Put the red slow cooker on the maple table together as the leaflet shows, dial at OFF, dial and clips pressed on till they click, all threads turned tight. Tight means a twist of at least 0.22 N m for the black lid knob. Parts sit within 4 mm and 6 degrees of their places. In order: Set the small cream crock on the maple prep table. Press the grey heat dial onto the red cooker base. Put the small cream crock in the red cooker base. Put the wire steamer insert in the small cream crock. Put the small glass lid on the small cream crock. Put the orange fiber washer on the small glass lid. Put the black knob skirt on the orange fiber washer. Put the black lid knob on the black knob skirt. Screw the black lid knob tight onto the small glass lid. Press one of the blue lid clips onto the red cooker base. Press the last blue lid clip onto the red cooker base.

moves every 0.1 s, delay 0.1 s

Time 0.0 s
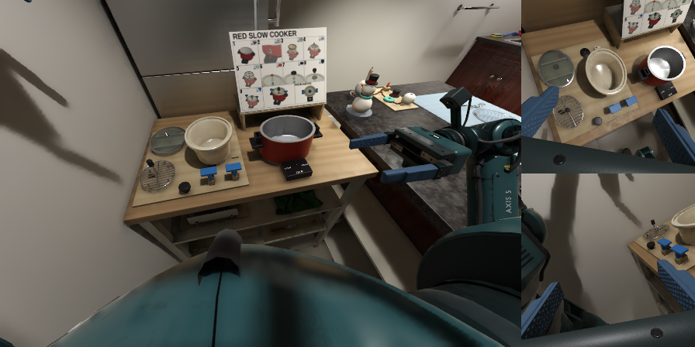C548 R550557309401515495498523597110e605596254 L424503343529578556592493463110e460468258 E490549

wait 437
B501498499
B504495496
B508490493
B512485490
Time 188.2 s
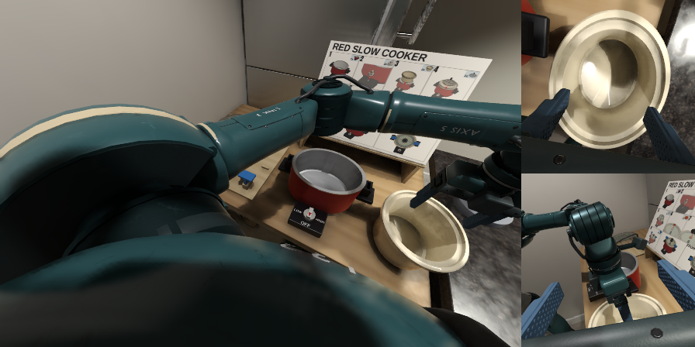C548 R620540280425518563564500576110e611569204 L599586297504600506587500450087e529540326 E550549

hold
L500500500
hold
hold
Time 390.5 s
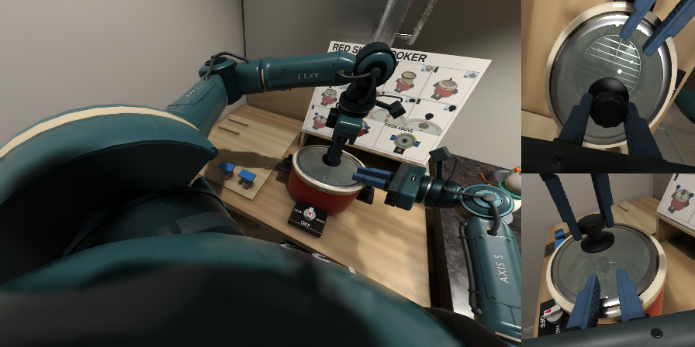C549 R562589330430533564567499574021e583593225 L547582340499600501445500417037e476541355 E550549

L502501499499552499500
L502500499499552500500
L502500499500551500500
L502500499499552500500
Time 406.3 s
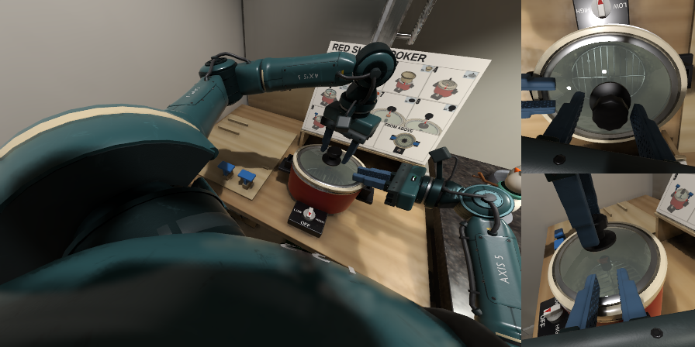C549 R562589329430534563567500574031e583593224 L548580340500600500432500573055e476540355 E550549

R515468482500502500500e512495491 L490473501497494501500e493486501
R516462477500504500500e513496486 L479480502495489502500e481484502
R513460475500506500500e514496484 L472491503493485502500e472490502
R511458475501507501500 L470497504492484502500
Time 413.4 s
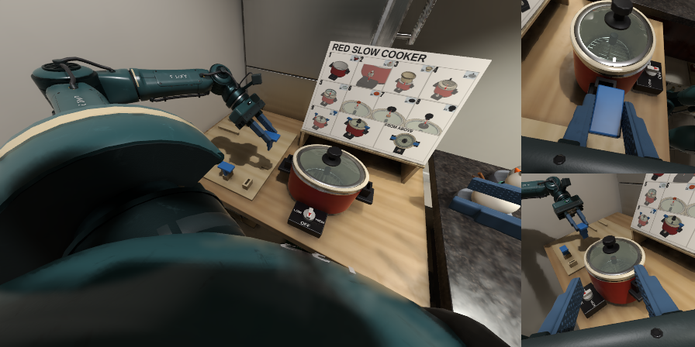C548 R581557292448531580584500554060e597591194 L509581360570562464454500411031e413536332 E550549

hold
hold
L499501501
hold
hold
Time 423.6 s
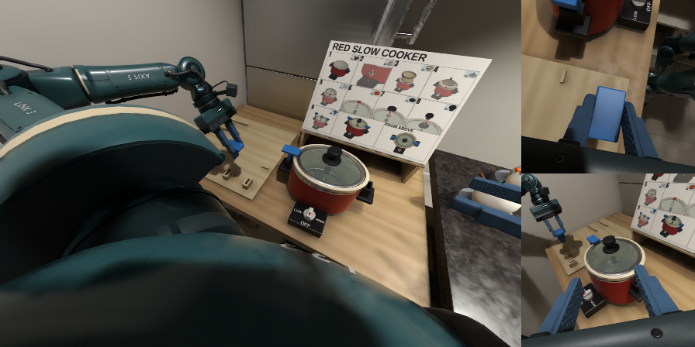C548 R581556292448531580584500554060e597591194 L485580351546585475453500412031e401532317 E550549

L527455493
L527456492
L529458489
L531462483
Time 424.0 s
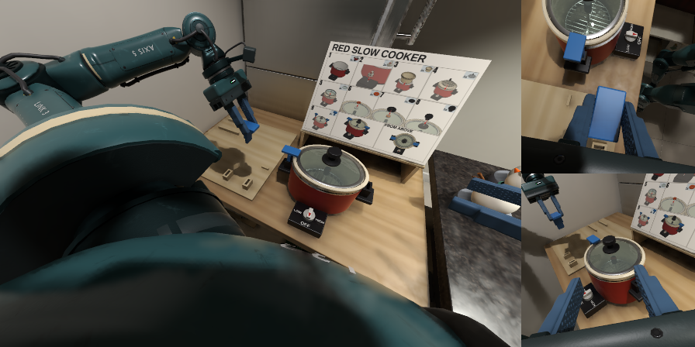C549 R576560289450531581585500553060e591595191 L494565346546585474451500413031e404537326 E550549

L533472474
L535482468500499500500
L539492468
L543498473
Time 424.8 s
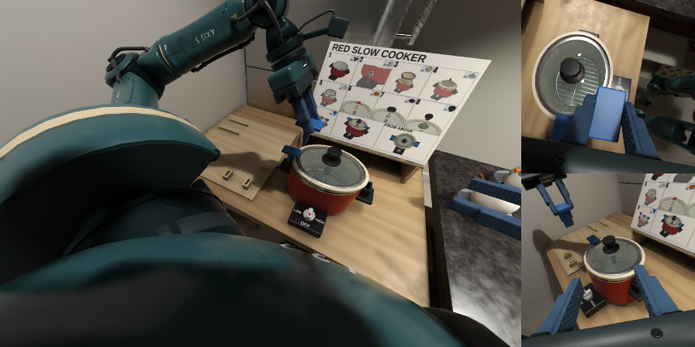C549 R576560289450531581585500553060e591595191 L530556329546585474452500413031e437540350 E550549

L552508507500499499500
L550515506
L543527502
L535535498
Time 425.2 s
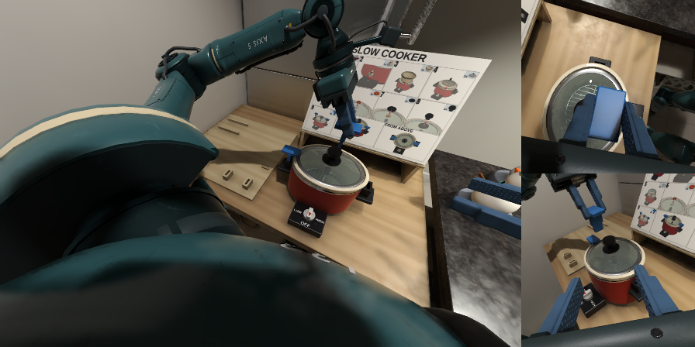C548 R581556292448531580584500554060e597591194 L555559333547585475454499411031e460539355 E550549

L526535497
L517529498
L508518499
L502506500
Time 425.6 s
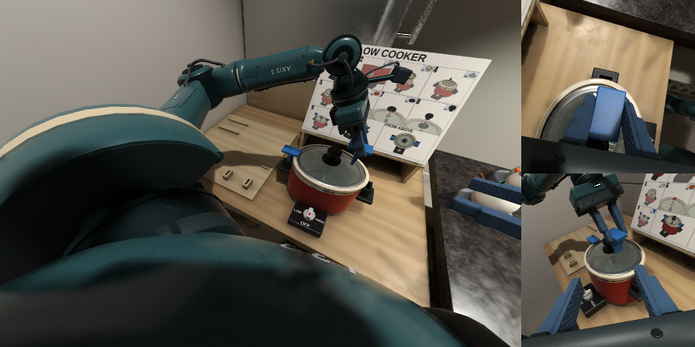C548 R581556292448531580584500554060e597591194 L564571332547585475454500411031e466544355 E550549

hold
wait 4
L499500501
hold
L500500500
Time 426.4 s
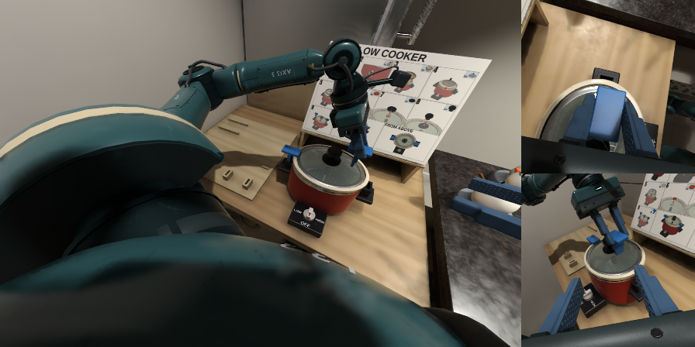C548 R581556292448531580584500554060e597591194 L564571332547585476454500411031e465544355 E550549

hold
hold
L514502493
L528505485
L535511482501499500500
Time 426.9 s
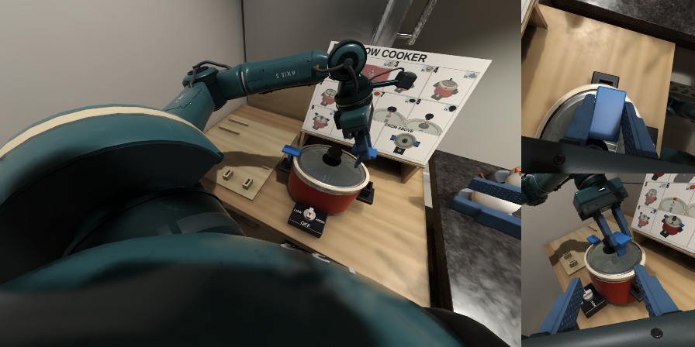C548 R581556292448531580584500554060e598591194 L570572329547585475454500411031e472544355 E550549

L532515484
L519522490
L506527497e502507499
L500519500e497504500
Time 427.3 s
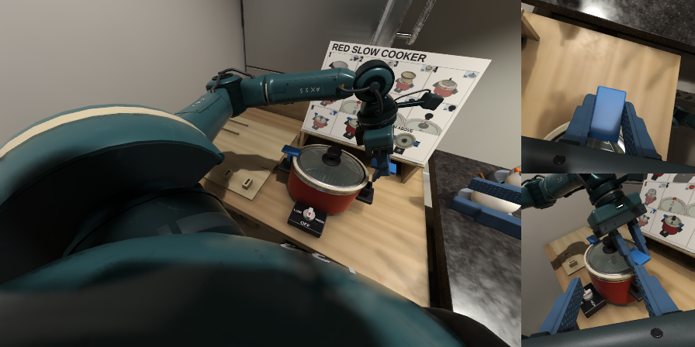C548 R581557292448531580584500554060e597591194 L578582324547585476455500411031e480547353 E550549

L500505500e499501500
Le499501500
hold
hold
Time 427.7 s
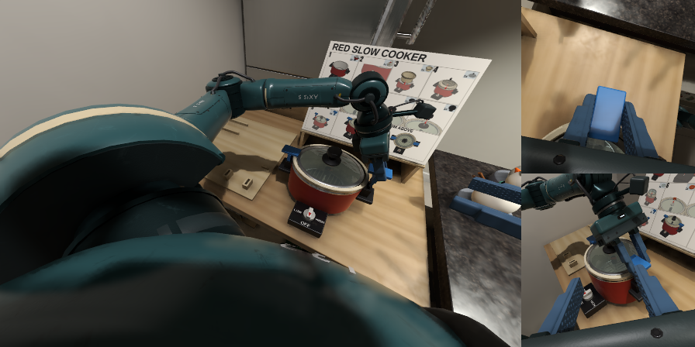C548 R581556292448531580584500554060e597591194 L579583324547585477455501411031e480548353 E550549

L499501500
L499503501
L500506501
L500509500
L500510500
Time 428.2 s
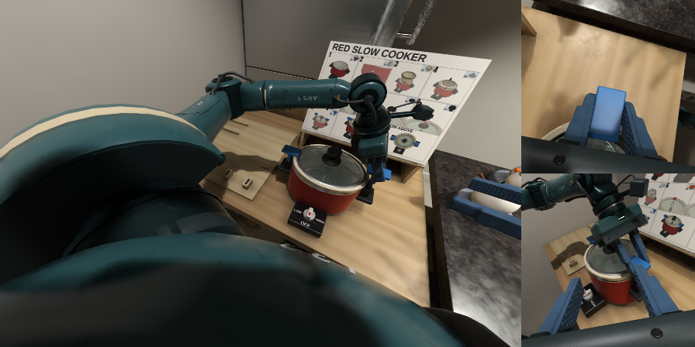C548 R581556292448531580584500554060e597591194 L578585325547585476455500411031e480549353 E550549

L500510500
L500510500
L500510500
L500506500
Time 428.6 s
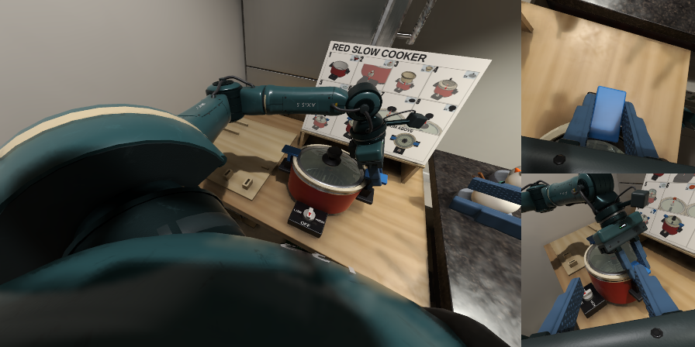C548 R581556292448531580584500554060e597591194 L578589324547585476455500411031e479551353 E550549

hold
hold
L500506500
L500510500
L500514500
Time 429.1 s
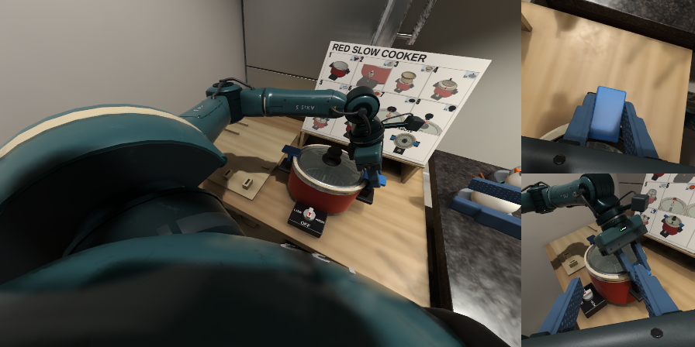C548 R581556292448531580584499554060e598591194 L579590324548584476455501411031e479551353 E550549

L500517500
L500517500
L500516500
L500510500
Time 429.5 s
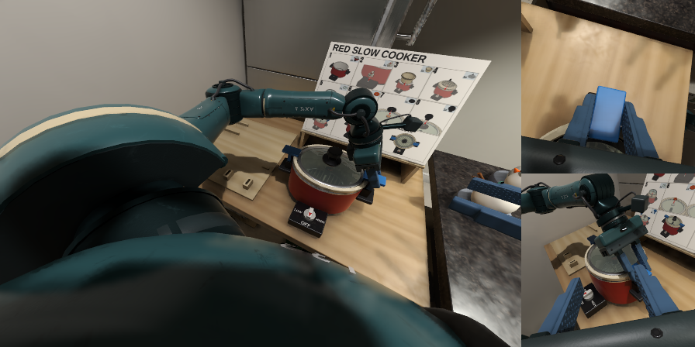C549 R578558292448531580584499555060e595593195 L576592326549584476455501411031e476553354 E550549

L500504500
L500503500
L500503500500500502500
hold
hold
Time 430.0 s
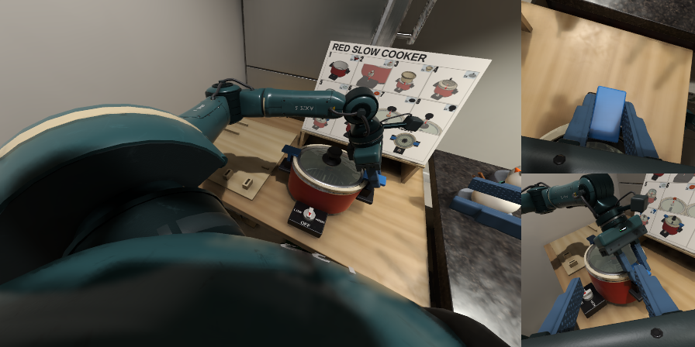C548 R581556292448531580584500554060e598591194 L579590325548584476455501411031e479551353 E550549

L500500500
L500498500
hold
hold
L500498500500500501515
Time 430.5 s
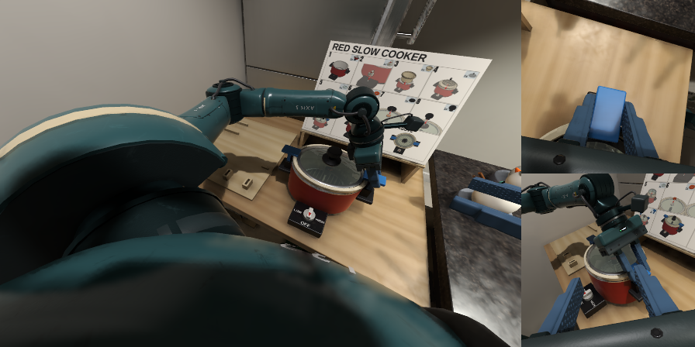C548 R581556292448531580584500554060e597591194 L578590324548585476455500411031e479551353 E550549

hold
L499499500
hold
L500498500
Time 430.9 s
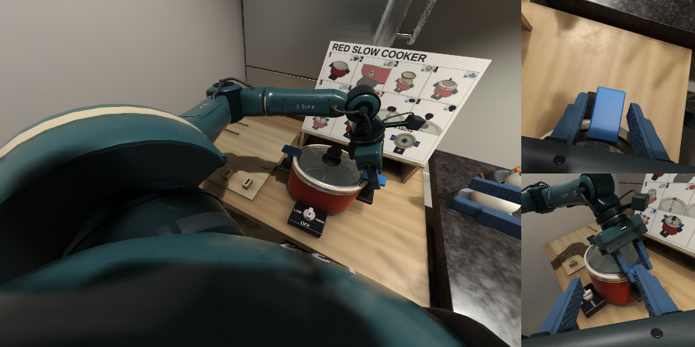C548 R581556292448531580584500554060e597591194 L578589325547585476455500411046e479551353 E550549

L500487500
L499475501499500499514
L491470505498500497500
L481472510497500494500
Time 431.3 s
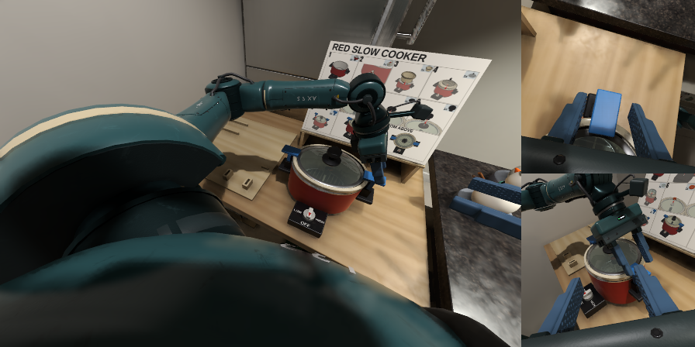C548 R581556292448531580584500554060e597591194 L577580325549584475455500411059e477548354 E550549

L470480516495501489500
L463489520492501486500
L460493522492501486500
L461494522492501486500
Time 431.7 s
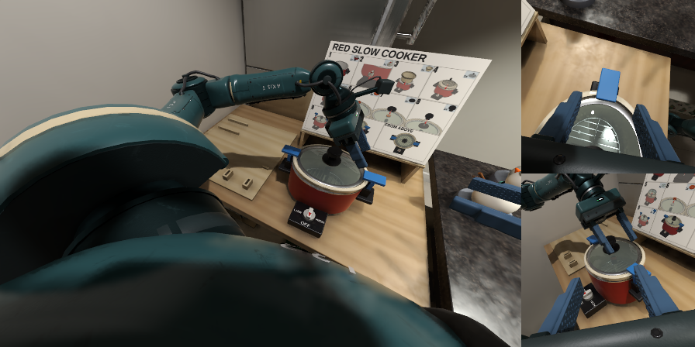C548 R581556292448531580584500554060e597591194 L562574333563570468454500411060e453548353 E550549

L465494519493501488500
L471495516494501490500
L484497509497500494500
L495499504499500498500
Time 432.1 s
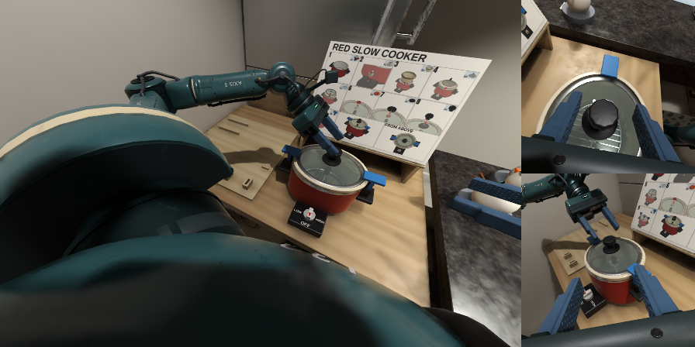C548 R581556292448531580584500554060e598591194 L550572340573558462454500411060e436546348 E550549

hold
hold
hold
hold
L500501499
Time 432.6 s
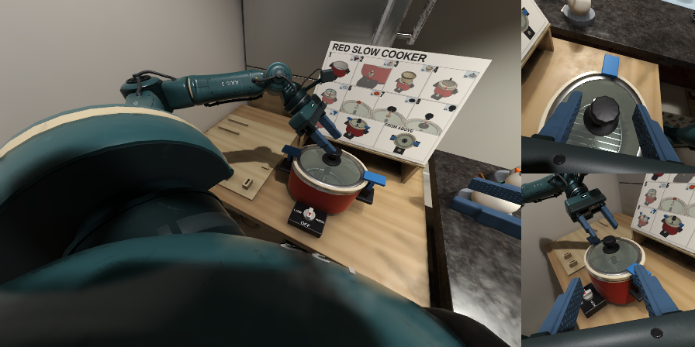C548 R581556292448531580584500554060e597591194 L550572340572557462453500412060e436546348 E550549

hold
L500501499
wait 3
L506508498
L511516496
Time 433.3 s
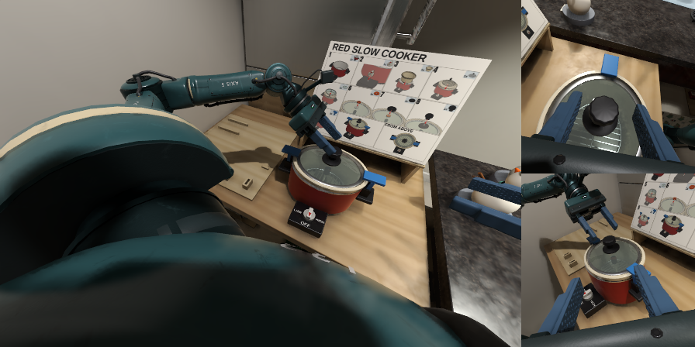C548 R581556292448531580584500554060e597591194 L551573340572557462453500412060e437547348 E550549

L509518496
L504515498
L500509500
L500503500
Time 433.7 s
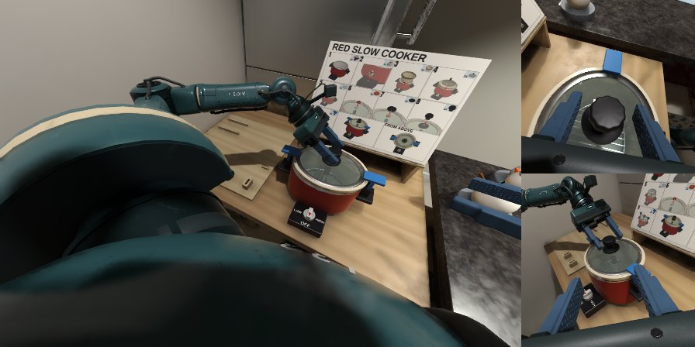C548 R581556292448531580584500554060e597591194 L553579338572557462453500412060e439549348 E550549

hold
L500500500500500500473
hold
hold
hold
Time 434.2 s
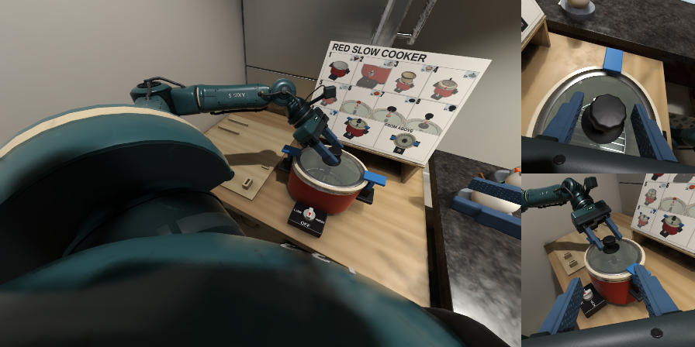C548 R581556292448531580584500554060e597591194 L553580339572557462453500412047e439549348 E550549

hold
hold
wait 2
L500500499500498500500
L500499499500496500500
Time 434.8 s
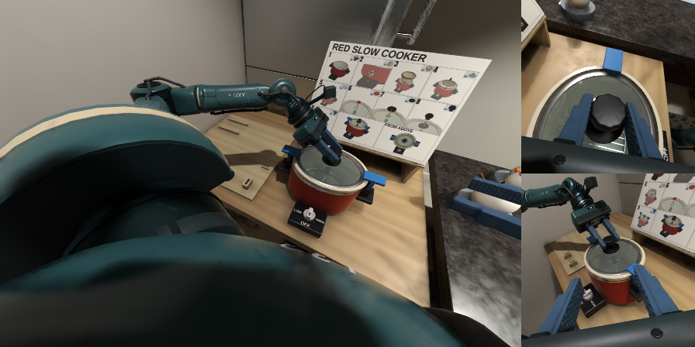C548 R581556292448531580584500554060e597591194 L553580339572557462453500412037e439549348 E550549

L499499498
L499499498
L499500497499499500500
hold
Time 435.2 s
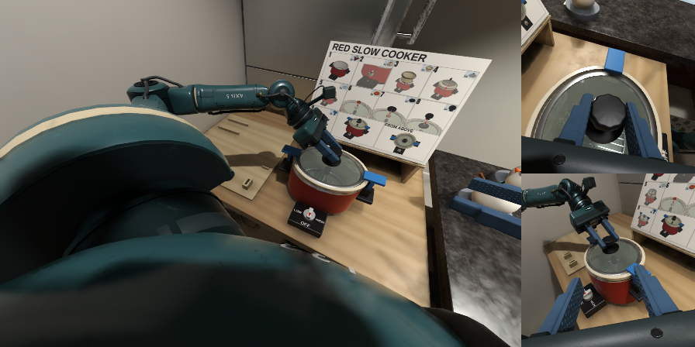C548 R581556292448531580584500554060e597591194 L553580338574557465457500410037e437548348 E550549

hold
L499500497500501500500
hold
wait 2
L499500498499501501521
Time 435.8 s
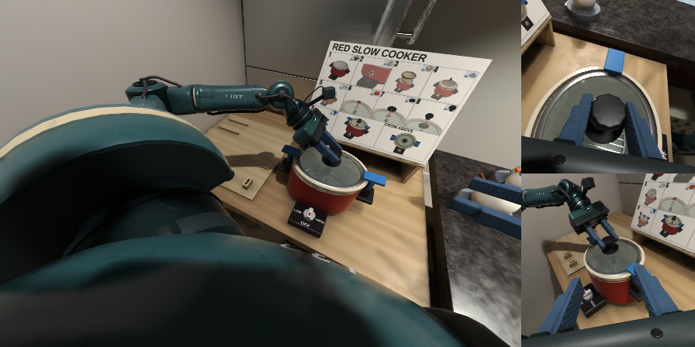C548 R581556292448531580584500554060e597591194 L553579338574557465457501409037e437548348 E550549

hold
L499500499500500500500
L500500500
L500498500
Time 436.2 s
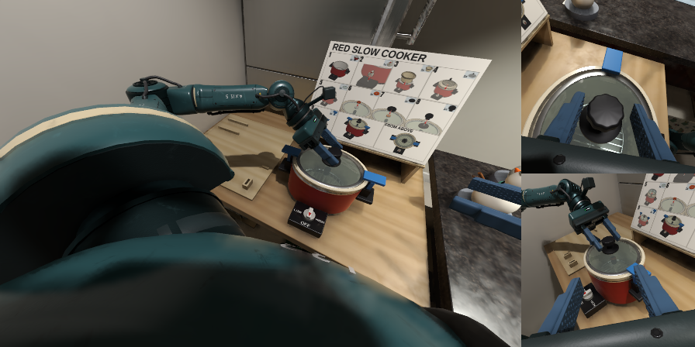C548 R581556292448531580584500554060e597591194 L552579337574557465457500410058e437548348 E550549

L500488500
L499477500
L496468502
L492463504
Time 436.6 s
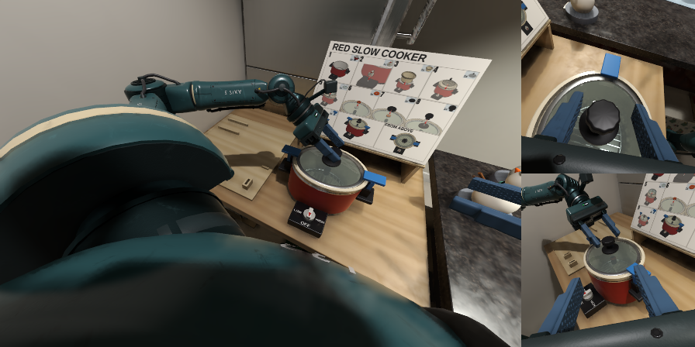C548 R581556292448531580584500554060e597591194 L552573337574557465457500410058e437546348 E550549

L487462507
L483464508
L484470508
L488477507
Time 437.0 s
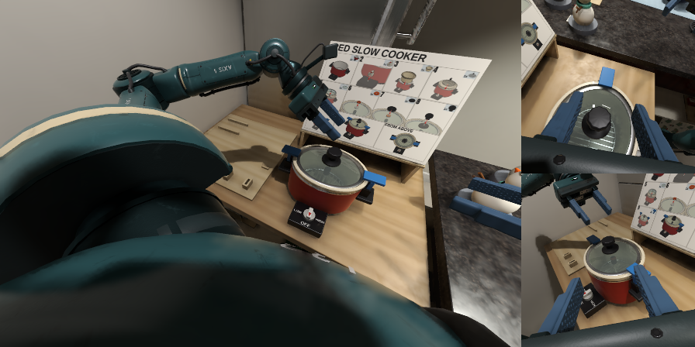C548 R581556292448531580584500554060e597591194 L546556340574557465457500410058e433542346 E550549

L494488504
L498496501
hold
hold
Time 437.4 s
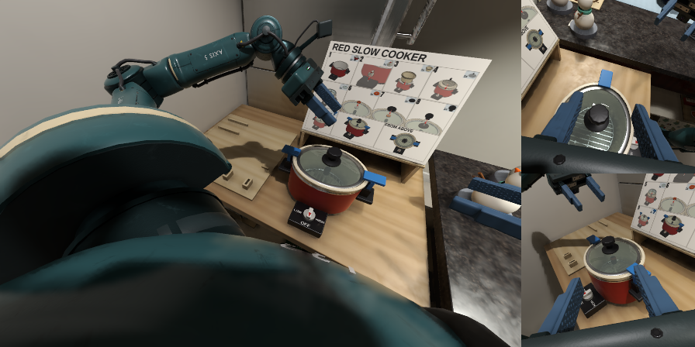C548 R581556292448531580584500554060e597591194 L543552342574557465457500410058e432541346 E550549

hold
hold
hold
hold
